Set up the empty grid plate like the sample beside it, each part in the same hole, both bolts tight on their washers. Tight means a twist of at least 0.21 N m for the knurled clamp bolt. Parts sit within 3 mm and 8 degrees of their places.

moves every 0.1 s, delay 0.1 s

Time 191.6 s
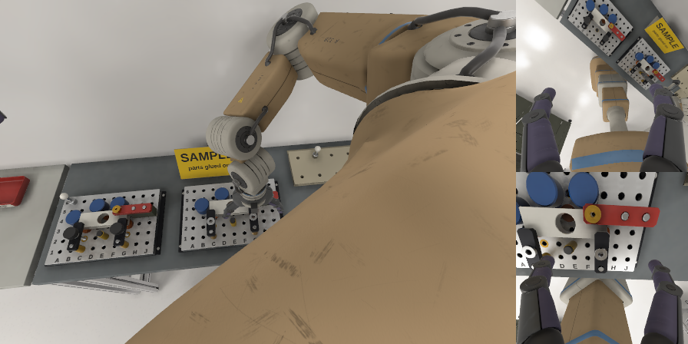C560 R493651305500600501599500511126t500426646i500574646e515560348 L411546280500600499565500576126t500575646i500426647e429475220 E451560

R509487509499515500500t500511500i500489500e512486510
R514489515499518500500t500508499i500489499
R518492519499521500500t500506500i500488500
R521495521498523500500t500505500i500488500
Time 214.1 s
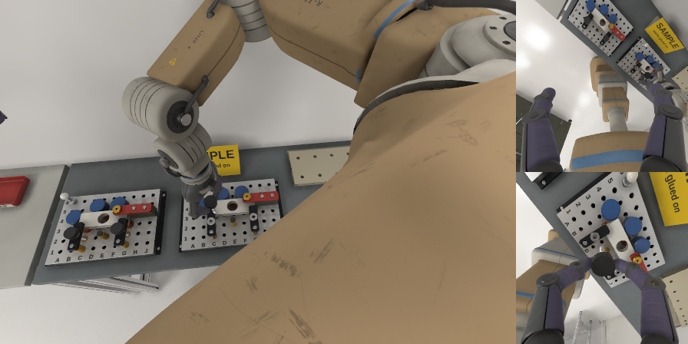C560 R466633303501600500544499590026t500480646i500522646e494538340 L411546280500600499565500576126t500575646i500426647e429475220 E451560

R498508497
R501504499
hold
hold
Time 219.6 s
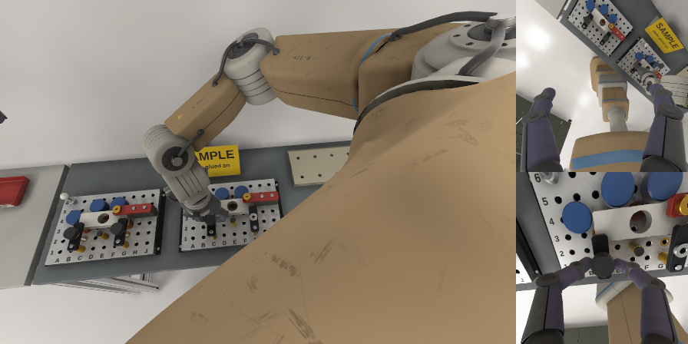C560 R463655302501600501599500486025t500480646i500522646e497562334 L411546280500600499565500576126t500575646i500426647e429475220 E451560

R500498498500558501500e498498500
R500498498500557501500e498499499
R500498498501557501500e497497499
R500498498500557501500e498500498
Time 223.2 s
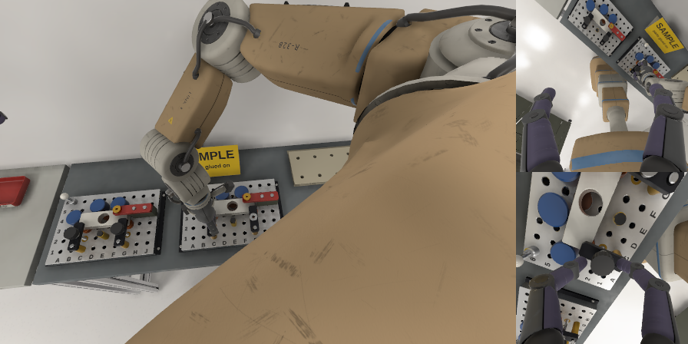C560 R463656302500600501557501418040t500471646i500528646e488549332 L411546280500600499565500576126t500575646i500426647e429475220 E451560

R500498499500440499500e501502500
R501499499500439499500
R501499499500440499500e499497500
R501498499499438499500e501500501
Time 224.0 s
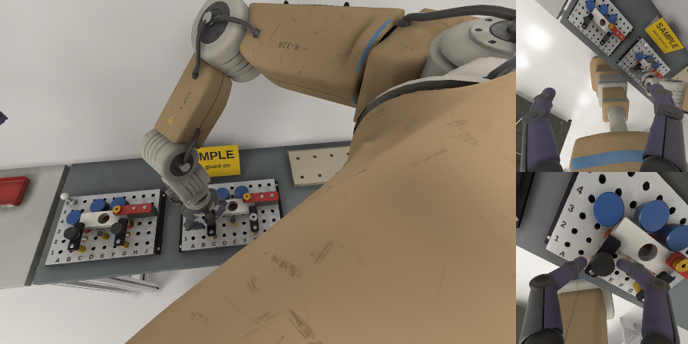C560 R463656302501600501572499570040t500471646i500528646e488549332 L411546280500600499565500576126t500575646i500426647e429475220 E451560

R500498499500439499500
R500499499500438499500
R500498499500444499500
R501499499499463500500
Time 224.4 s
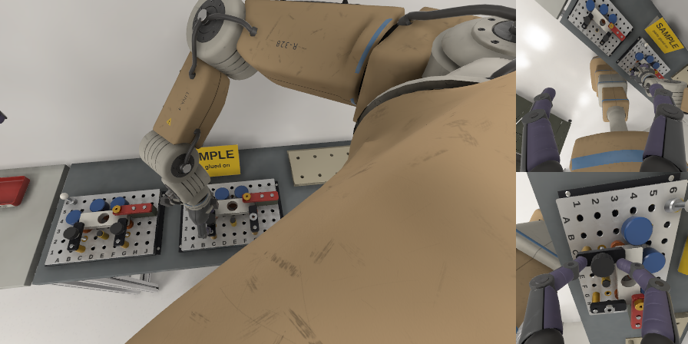C560 R463656302500600501495499600040t500471646i500528646e486547331 L411546280500600499565500576126t500575646i500426647e429475220 E451560

R501498499499485500500
hold
hold
Rt500505500i500496501
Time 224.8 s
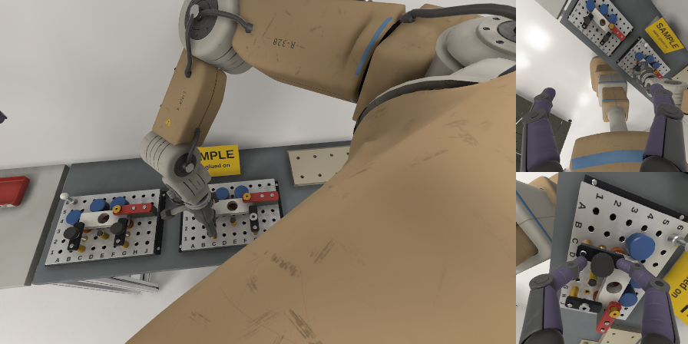C560 R463655302500600501462499593040t500471646i500528646e485545330 L411546280500600500565500576126t500575646i500426647e429475220 E451560

hold
Rt500505500i500496500
Rt500505500i500494500
Rt500505500i500494500
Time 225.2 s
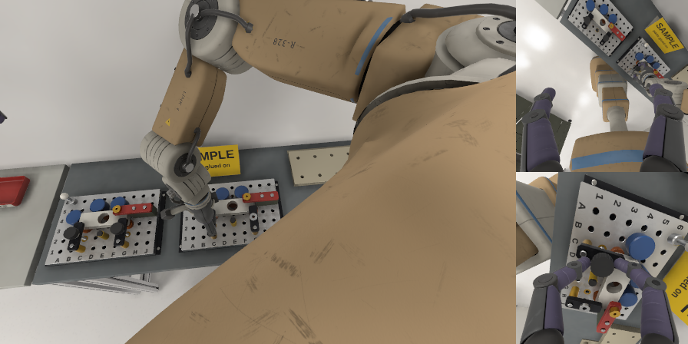C560 R463655302500600501463499593031t500476646i500524647e485545330 L411546280500600500565500576126t500575646i500426647e429475220 E451560

Rt500501500
Rt500505498i500493497
Rt500511496i500485494
R501499499500504500500t500516494i500479491
R501499499501522500500
R500499499501542500500i500479492
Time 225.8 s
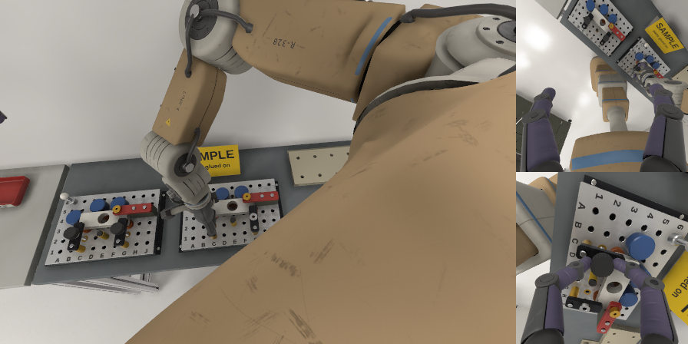C560 R463656302500600501464500593026t500479646i500521646e485545330 L411546280500600500565500576126t500575646i500426647e429475220 E451560

R501499499500553501500
R501498499500555501500
R501498499501555501500
R501499499501555501500
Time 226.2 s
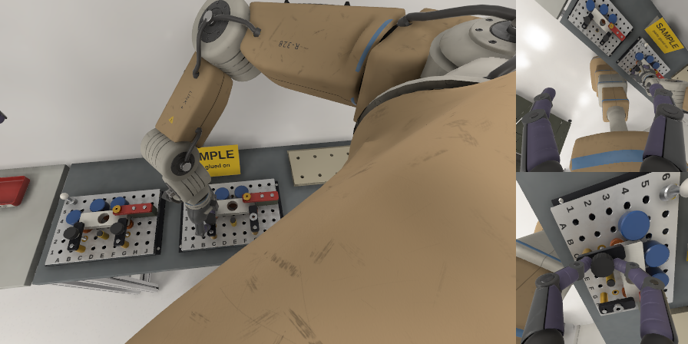C560 R463656302500600501530499595025t500479646i500521646e489549332 L411546280500600500565500576126t500575646i500426647e429475220 E451560

R501499498500555501500
R501498498500556500500
R501498498500557500500
R501499498501556501500
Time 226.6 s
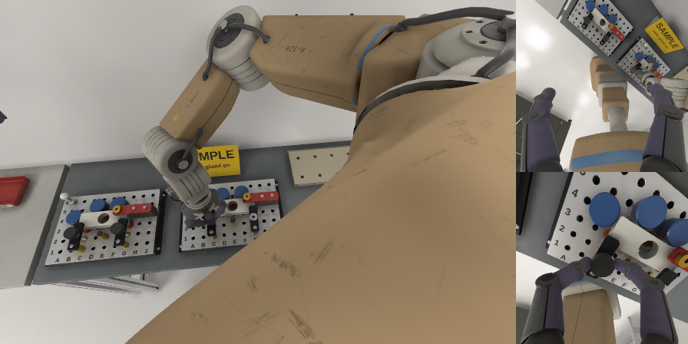C560 R463656302500600501589499546025t500479646i500521646e492555334 L411546280500600500565500576126t500575646i500426647e429475220 E451560

R500498497501556501500
R500498497500555501500
R500498497500555501500
R500498497500556501500
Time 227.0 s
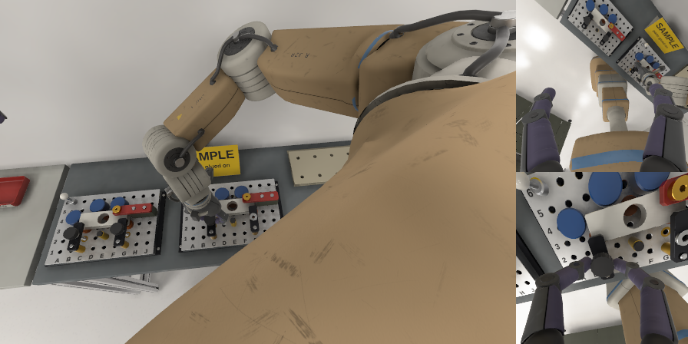C560 R463656302500600501595500469025t500479646i500521646e496560334 L411546280500600499565500576126t500575646i500426647e429475220 E451560

R499498497500557500500e500503498
R499498497500556501500e497497499
R499498497501556501500e497497499
R499498497500555501500e498499499
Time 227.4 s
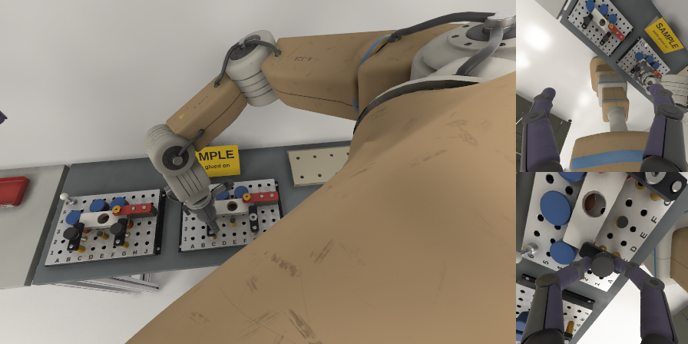C560 R464656302501600501545501411025t500479646i500521646e497563334 L411546280500600499565500576126t500575646i500426647e429475220 E451560

R499498498500555501500e499500499
R499498498500556501500e498499499
R498498498501556501500
R498498498501556501500e498499499
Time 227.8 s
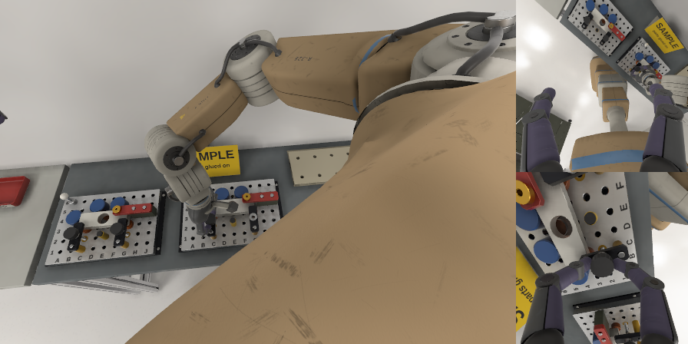C560 R464656302500600501469501405025t500479646i500521646e497563334 L411546280500600499565500576126t500575646i500426647e428475220 E451560

R499498499500556501500e499498500
R499498499500556501500e498497500
R499498499500556501500e500500500
R499498499501556501500e498498500
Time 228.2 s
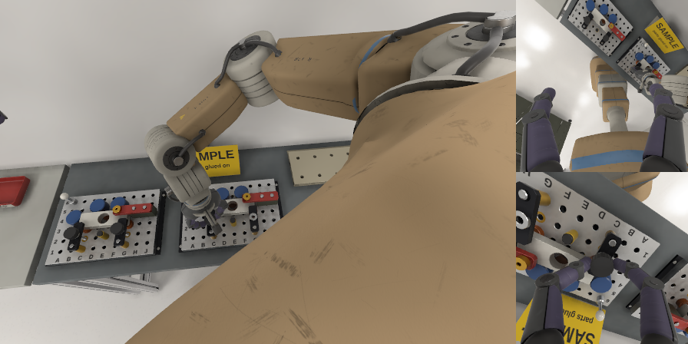C560 R464656302500600501411501455025t500479646i500521646e497563334 L411546280500600499565500576126t500575646i500426647e428475220 E451560

R499498499501557501500
R499498499500552501500
R500498500500535501500
hold
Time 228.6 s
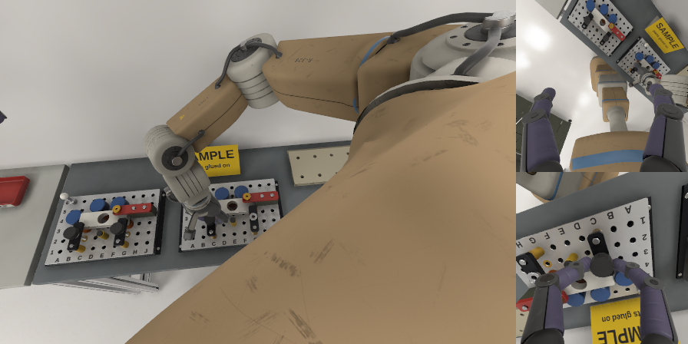C560 R463656302500600501404500530025t500479646i500521646e498564334 L411546280500600499565500576126t500575646i500426647e429475220 E451560

R500498499
hold
Rt500511496i500485495
R500498499500496500500t500504499i500495499e496495500
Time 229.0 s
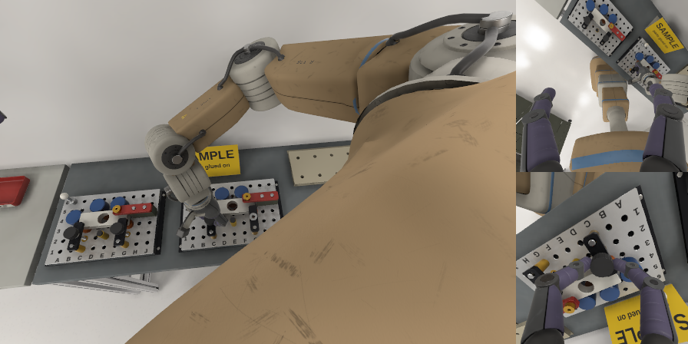C560 R463656302500600501409500542025t500479646i500521646e498565334 L411546280500600500565500576126t500575646i500426647e429475220 E451560

R500498499500489500500t500499500i500501500
R500498499500471500500t500497500i500503500
R501498499500453499500t500496500i500505500
R501498500500442499500t500495500i500506500
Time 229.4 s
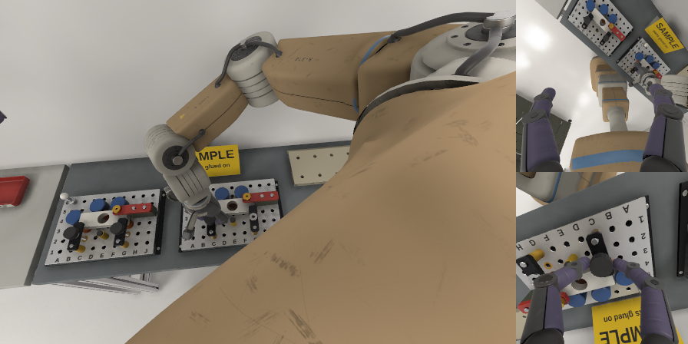C560 R463655302500600501401500516031t500476646i500523646e497563334 L411546280500600499565500576126t500575646i500426647e429475220 E451560

R500498499500440499500e491485500
R500499499500441499500
R501499499500441499500
R501499499499441499500
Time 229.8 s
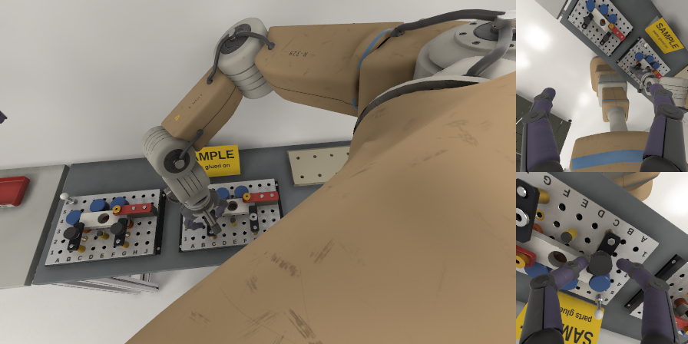C560 R463656302500600501423501437040t500471646i500528647e494558334 L411546280500600499565500576126t500575646i500426647e429475220 E451560

R501498499499441499500e491485498
R501498499500440499500
R501498499500441500500
R500499499500440499500
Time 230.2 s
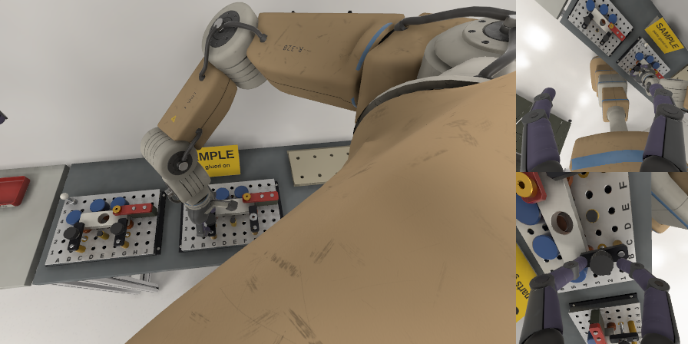C560 R463656302500600501495501400040t500471646i500528647e491553333 L411546280500600499565500576126t500575646i500426647e429475220 E451560

R500499499500441499500
R501498499500440499500e494491497
R501498499499441500500e499497500
R501499499499441499500e502501502
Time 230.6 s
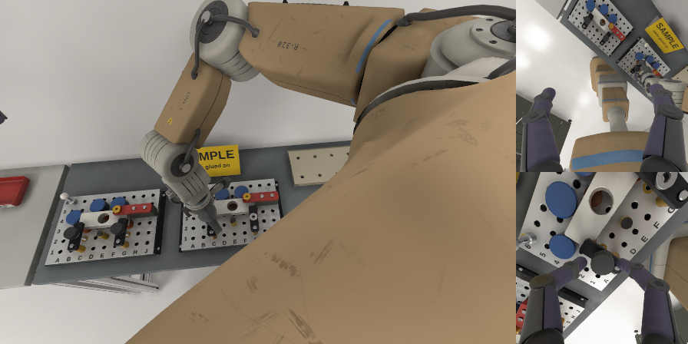C560 R463655302500600501571501429040t500471646i500528647e488548332 L411546280500600500565500576126t500575646i500426647e429475220 E451560

R501499499500440499500e500500500
R501499499500440499500e500501500
R500498499500440500500e501500501
R500498499500441500500e500500500
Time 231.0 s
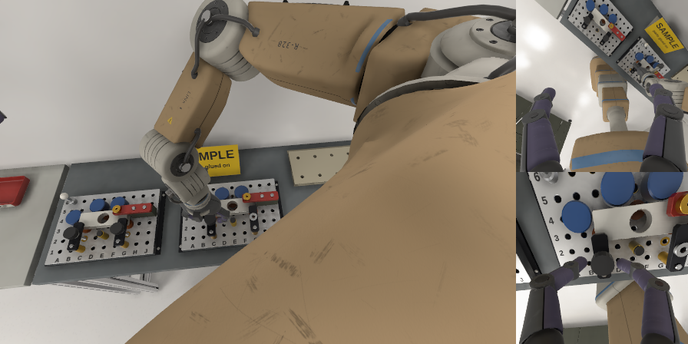C560 R463655302501600501600499506040t500471646i500528647e488548332 L411546280500600500565500576126t500575646i500426647e429475220 E451560

R501499499500440500500e500500500
R501499499500441499500e499499499
R501499500500440499500e500500500
R500498499500441499500e501500501
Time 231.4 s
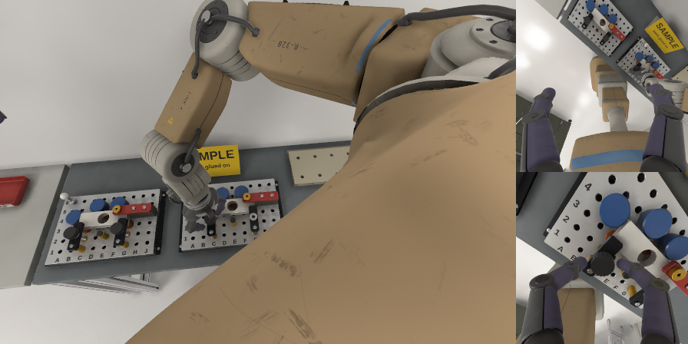C560 R463656302500600501563499578040t500471646i500528647e488549332 L411546280500600500565500576126t500575646i500426647e429475220 E451560

R500499499499440499500e500500500
R501499499499441499500e500499500
R501499499500444500500
R501498499500464500500
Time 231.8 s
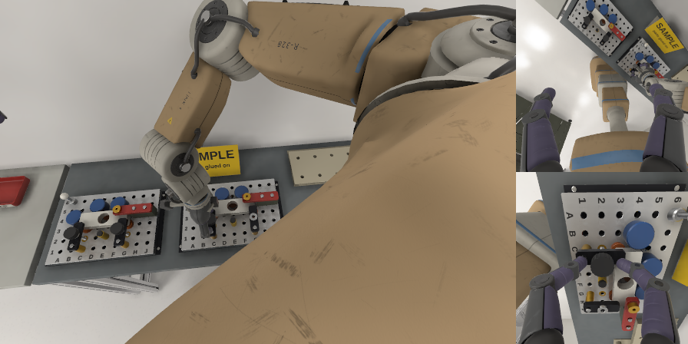C560 R463656302501600501485499599040t500471646i500528647e487548332 L411546280500600500565500576126t500575646i500426647e429475220 E451560

R500498499500484500500
hold
hold
Rt500506500i500495500
hold
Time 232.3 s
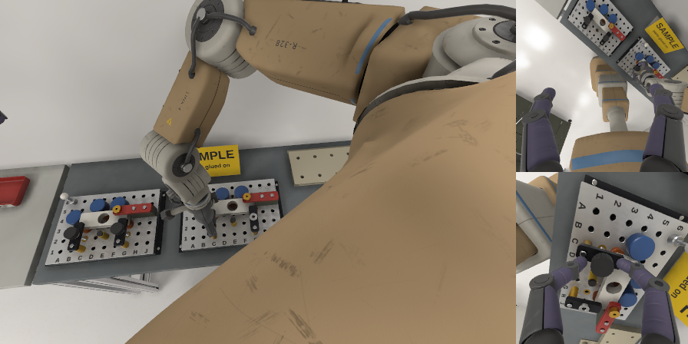C560 R463656302500600501462499593040t500471646i500528647e486547331 L411546280500600500565500576126t500575646i500426647e429475220 E451560

Rt500506500i500495500
Rt500506500i500495500
Rt500503500i500495500
Rt500502499i500499500
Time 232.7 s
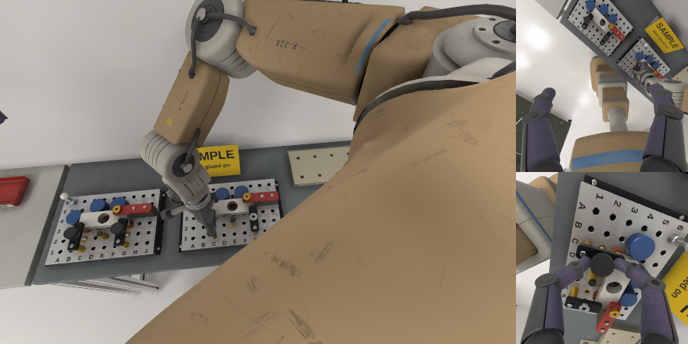C560 R463656302500600501462499593028t500478647i500523647e486547331 L411546280500600500565500576126t500575646i500426647e429475220 E451560

Rt500507497i500491497
Rt500512495i500484494
R501499500500504500500t500516494i500479492
R501498500500522500500
R501498499501542501500
R501498499501553501500
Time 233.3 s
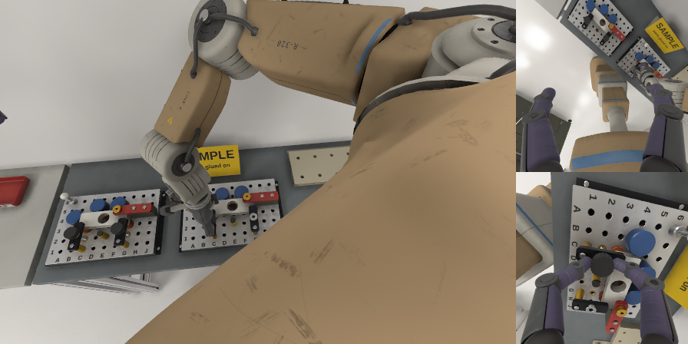C560 R463656302501600501481499598026t500479646i500521646e487548332 L411546280500600500565500576126t500575646i500426647e429475220 E451560

R501498499500557501500
R501498499500557501500
R501498499500557501500
R501498498500556500500
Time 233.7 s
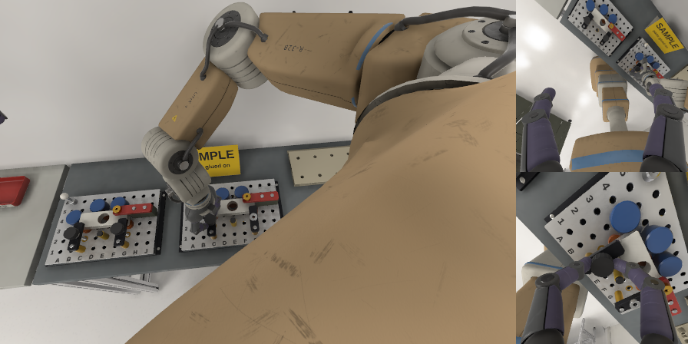C560 R463656302500600501556499583025t500479646i500521646e491553333 L411546280500600499565500576126t500575646i500426647e429475220 E451560

R501498498500557500500
R501498498501556500500
R501498497501556501500
R501498497501557501500
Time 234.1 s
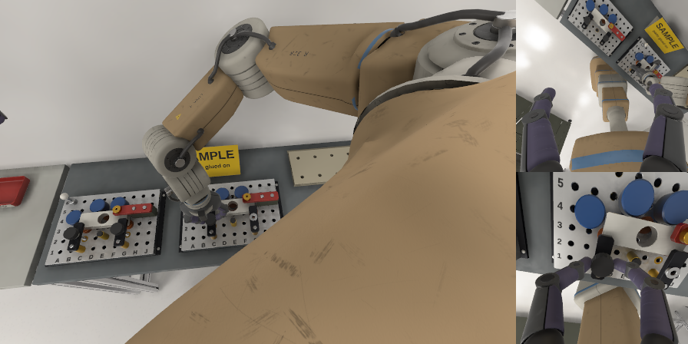C560 R463656302501600501598499517025t500479646i500521646e494559334 L411546280500600499565500576126t500575646i500426647e429475220 E451560

R500498497500556501500
R500498497500556501500e502505499
R500498497500557501500
R499498497500556501500e498498499
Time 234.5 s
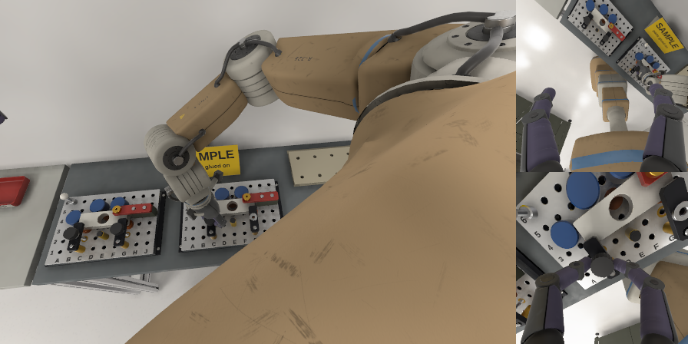C560 R464656302500600501582500442025t500479646i500521646e497563334 L411546280500600499565500576126t500575646i500426647e429475220 E451560

R499498497500556501500e497497499
R499498497500556501500e496496499
R499498497500557501500
R499498498500556501500e498499499
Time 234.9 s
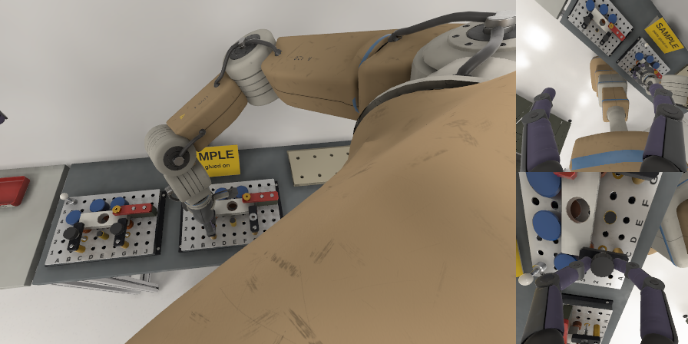C560 R464656302500600501516501401025t500479646i500521646e497563334 L411546280500600499565500576126t500575646i500426647e428475220 E451560

R498498498501556501500
R498497498501557501500e497498499
R498497498500557501500e497497499
R498498499500557501500e498497500
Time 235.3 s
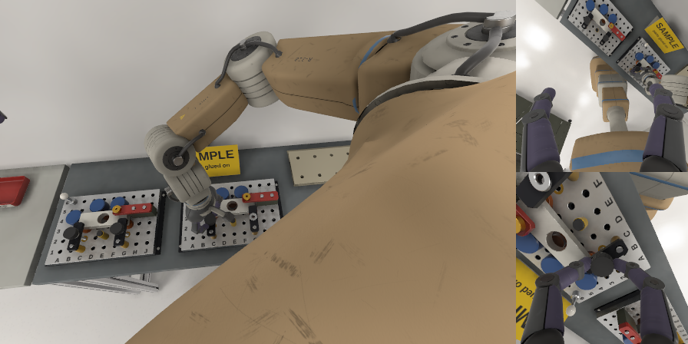C560 R464656302500600501441501419025t500479646i500521646e497563334 L411546280500600499565500576126t500575646i500426647e428475220 E451560

R498498499501558501500e498498499
R499497499501556501500e499500499
R499497499501556501500e499499500
R499498500500557501500e500500500
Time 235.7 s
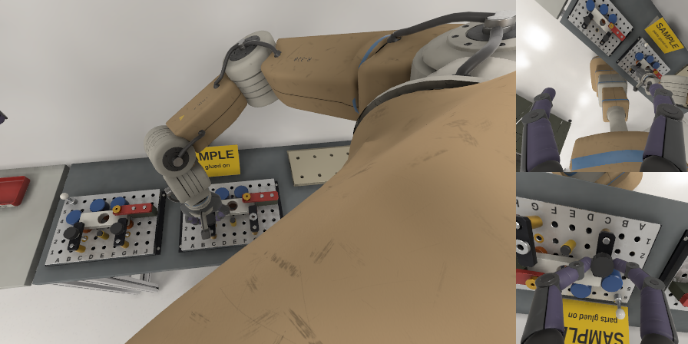C560 R464656302501600501401501486025t500479646i500521646e497563334 L411546280500600499565500576126t500575646i500426647e428475220 E451560

R499497500500552501500
R499497500500534501500
R500498500501514500500
hold
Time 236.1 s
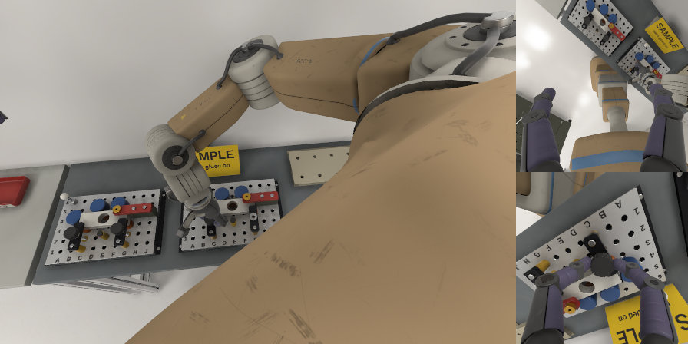C560 R463656302500600501410500544025t500479646i500521646e498564334 L411546280500600500565500576126t500575646i500426647e428475220 E451560

hold
R500497500500496501500t500511497i500485495
R500497500500488501500t500504499i500495499
R500497500500470500500t500499500i500501500
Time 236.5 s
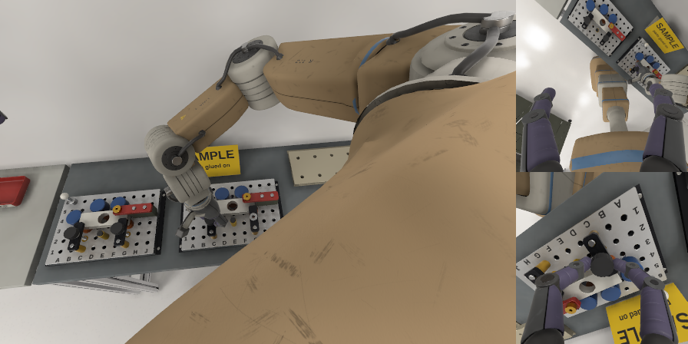C560 R464656302500600501409500542026t500479646i500521646e498565334 L411546280500600500565500576126t500575646i500426647e429475220 E451560

R500498499500451499500t500497500i500503500e491486501
R500498499500441499500t500496500i500505500
R500498499500439499500t500494499i500506500
R501498499500440499500i500504500
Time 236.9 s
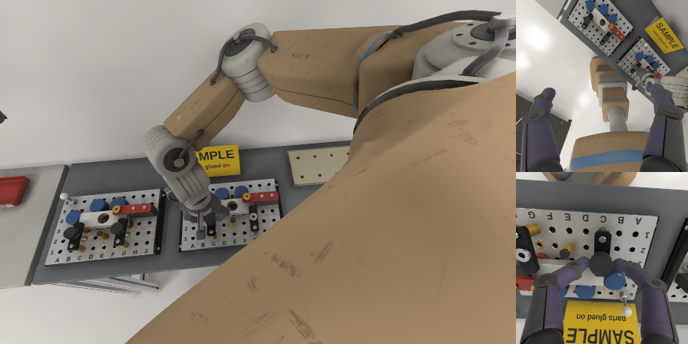C560 R463656302500600501403501477034t500474646i500525646e495560334 L411546280500600499565500576126t500575646i500426647e429475220 E451560

R501499499499440499500t500498500
R501499499499441499500e491485498
R500498499500440500500
R500498499500440500500
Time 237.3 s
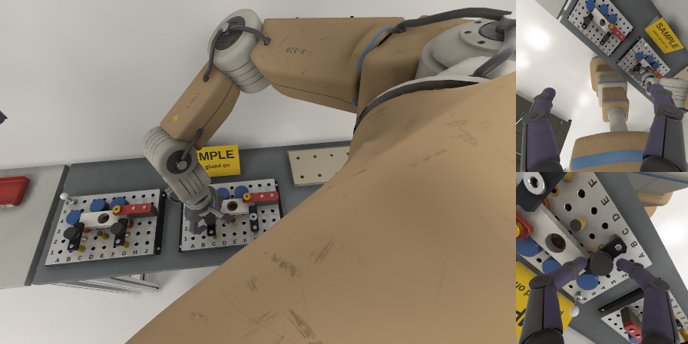C560 R463656302500600501453501412040t500471646i500528646e492556334 L411546280500600499565500576126t500575646i500426647e429475220 E451560

R500499499500441499500
R500498499500440499500
R500498499500440499500
R501498499500440499500e496494498
